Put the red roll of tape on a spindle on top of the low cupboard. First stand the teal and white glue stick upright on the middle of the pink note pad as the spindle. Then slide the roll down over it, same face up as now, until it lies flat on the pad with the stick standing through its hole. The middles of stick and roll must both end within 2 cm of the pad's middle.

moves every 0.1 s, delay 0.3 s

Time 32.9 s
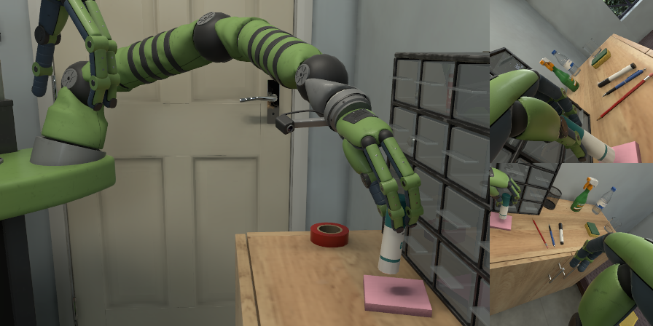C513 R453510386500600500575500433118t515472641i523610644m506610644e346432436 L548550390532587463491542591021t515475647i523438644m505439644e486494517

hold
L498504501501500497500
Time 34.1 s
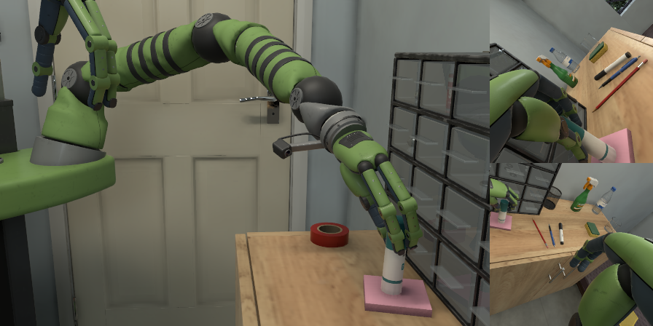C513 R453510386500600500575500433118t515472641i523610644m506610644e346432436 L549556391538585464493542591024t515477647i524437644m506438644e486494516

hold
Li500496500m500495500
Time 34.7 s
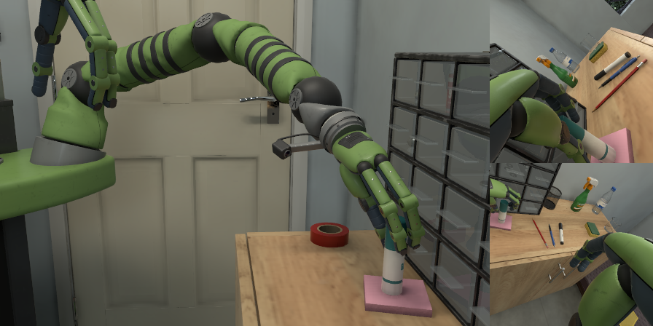C513 R453510386500600500575500433118t515472641i523610644m506610644e346432436 L549557391538585464493542591048t514490646i524427644m507428644e486493516

L496489500t500506499i500495500m500495500
L493478500t501511499i500490500m500489500
L489469506500500499500t501516498i500485500m500484500
L487470514501500497500t500517497i500484500m500484500
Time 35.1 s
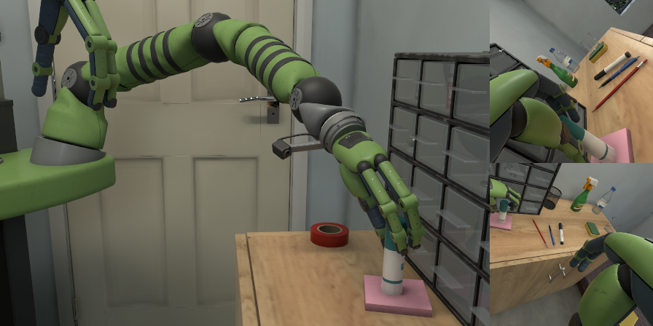C513 R453510386500600500575500433118t515472641i523610644m506610644e346432436 L549557391538585464493542591048t514490646i524427644m507427644e486493516

L486481525504500492500
L486495533506499487500
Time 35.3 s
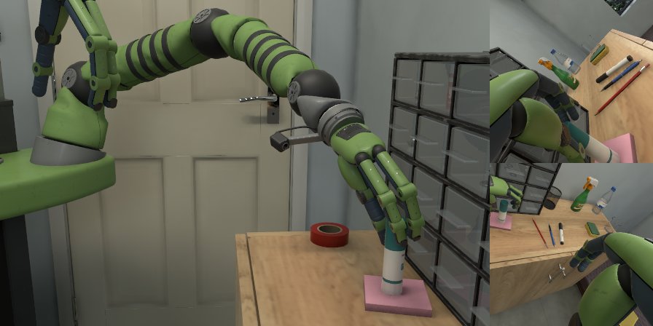C513 R453510386500600500575500433118t515472641i523610644m506610644e346432436 L547553390538585463493542591062t515497645i524421644m507420644e485491516

L488508542507499482500e460444492
L490514548508499480500e457451488
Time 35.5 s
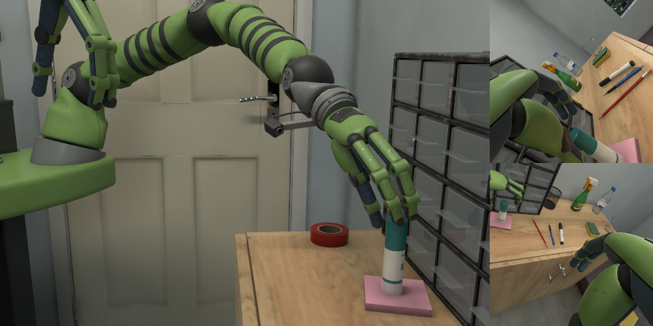C513 R453510386500600500575500433118t515472641i523610644m506610644e346432436 L545547393540584464494542591083t515508644i524410644m507410644e483485518

L492518553509498478500e458461486
L492519554510498478500e460470482
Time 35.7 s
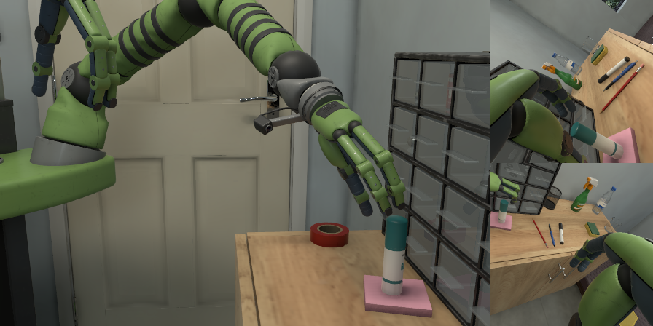C513 R453510386500600500575500433118t515472641i523610644m506610644e346432436 L543547399547582467497538592089t515511643i524407644m507407644e479475519

L492519553510498477500
L492519553510498477500
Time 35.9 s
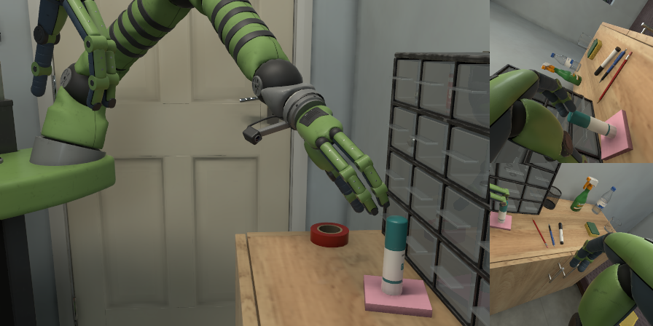C513 R453510386500600500575500433118t515472641i523610644m506610644e346432436 L542550407557577471502534594089t515512643i524407644m507407644e471466517

L491520550509498478500
L492519547509499480500
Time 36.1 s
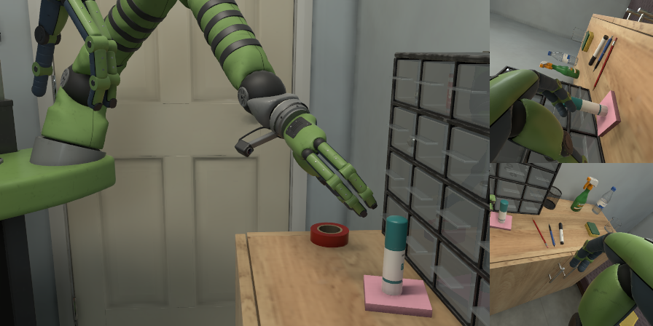C513 R453510386500600500575500433118t515472641i523610644m506610644e346432436 L541553417567570475505529596089t515512643i524407644m507407644e464460515

L494518536507499485500
L496518523504499491500
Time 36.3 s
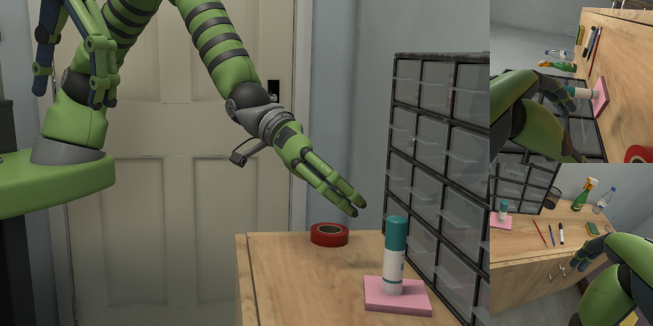C513 R453510386500600500575500434118t515472641i523610644m506610644e346432436 L540556427576561480508523597089t515512643i524407644m507407644e458456512

L497514511502499496500
hold
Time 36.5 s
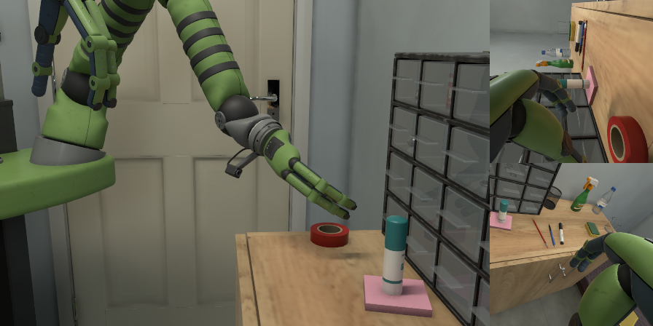C513 R453510386500600500575500433118t515472641i523610644m506610644e346432436 L539559435583553483510517598089t515512643i524407644m507407644e455455509

hold
hold
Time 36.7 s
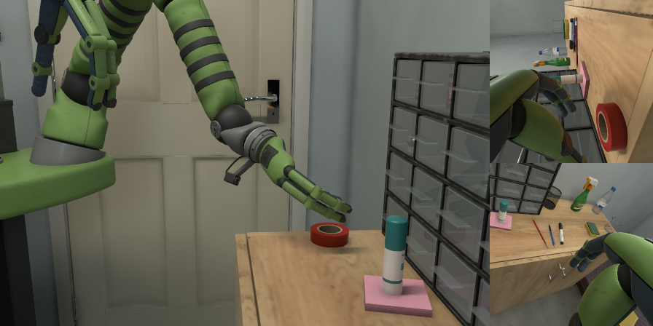C513 R453510386500600500575500433118t515472641i523610644m506610644e346432436 L539562438586549484510514598089t515512643i524407644m507407644e454456507

L499509500
L500517500
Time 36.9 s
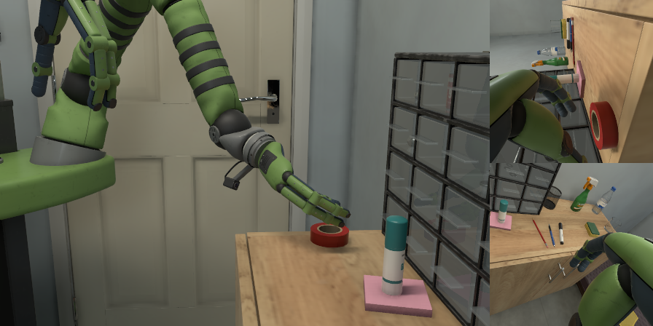C513 R453510386500600500575500433118t515472641i523610644m506610644e346432436 L539563439586548485510513599089t515512643i524407644m507407644e454457505

L500523500
L499521500
L499514500
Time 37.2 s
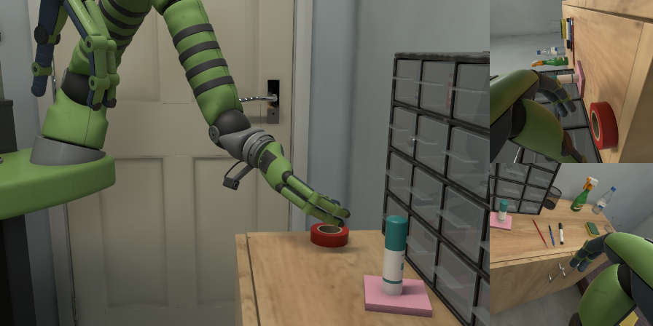C513 R453510386500600500575500433118t515472641i523610644m506610644e346432436 L539563439586548485510513599089t515512643i524407644m507407644e454458505

hold
L499501501
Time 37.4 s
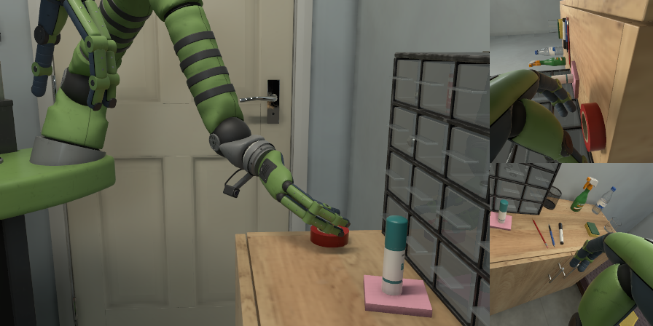C513 R453510386500600500575500433118t515472641i523610644m506610644e346432436 L539568439586549485509513599089t515512643i524407644m507407644e455461503

L499499501t500497501i499502500m500503500
Lt500492502i499508500m500508500
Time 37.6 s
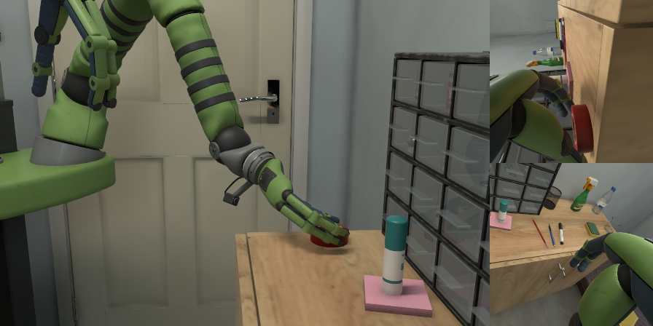C513 R453510386500600500575500433118t515472641i523610644m506610644e346432436 L539571439586549485509513599089t515512643i524407644m507407644e456463501

Lt500488502i500511500m500512500
Li500511500m500506500
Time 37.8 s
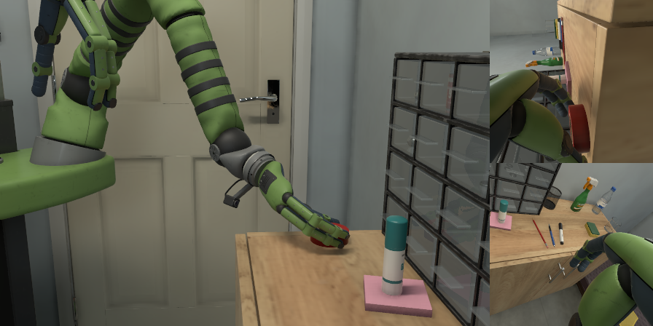C513 R453510386500600500575500433118t515472641i523610644m506610644e346432436 L539571439586548485509513599089t515512643i524407644m507407644e456463501

Lt500496501i500505500m500505500
Li500502499m500500499
